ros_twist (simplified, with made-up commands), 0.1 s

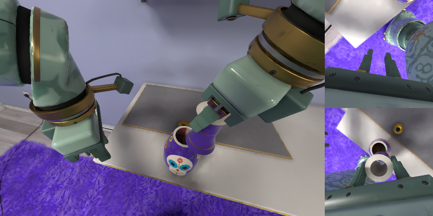R 321 -110 304, 29 17 -94, 52 -86 0, 57. L 326 110 218, -1 0 -100, -94 -34 1, 30. Base. Camera 191 -9 462, 71 -8 -70, -11 -99 0

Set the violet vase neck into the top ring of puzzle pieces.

right_twist: {linear: {x: 0.020, y: 0.012, z: -0.011}, angular: {x: 0.00, y: 0.00, z: 0.00}}
right_gripper: {position: 0.047}
left_twist: {linear: {x: 0.000, y: 0.000, z: 0.000}, angular: {x: 0.00, y: 0.00, z: 0.00}}
left_gripper: {position: 0.030}
cmd_vel: {linear: {x: 0.000, y: 0.000}, angular: {z: 0.00}}
